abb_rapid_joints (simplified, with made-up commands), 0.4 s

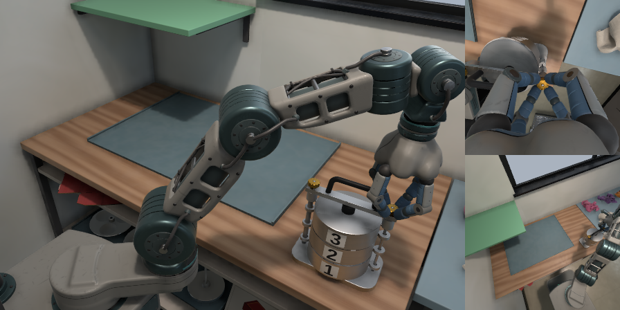R joints 48 7 25 55 0 100 67, 414 -467 190, 0 0 -100, -52 -85 0, 17, tips 0 -19 156, 19 0 157, 0 17 154, -17 0 157. Torso joints 479. Base. Camera -223 -524 667, 70 46 -55, 56 -83 2
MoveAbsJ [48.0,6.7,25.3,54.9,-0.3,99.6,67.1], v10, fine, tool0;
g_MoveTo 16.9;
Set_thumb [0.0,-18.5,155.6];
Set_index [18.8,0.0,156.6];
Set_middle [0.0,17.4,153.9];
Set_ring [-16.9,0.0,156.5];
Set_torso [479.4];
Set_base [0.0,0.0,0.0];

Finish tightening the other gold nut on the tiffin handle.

MoveAbsJ [49.3,5.0,25.0,57.8,-0.2,97.2,72.3], v30, fine, tool0;
g_MoveTo 2.0;
Set_thumb [0.0,6.5,140.0];
Set_index [-21.8,0.0,126.8];
Set_middle [0.0,-15.2,130.3];
Set_ring [22.5,0.0,126.1];
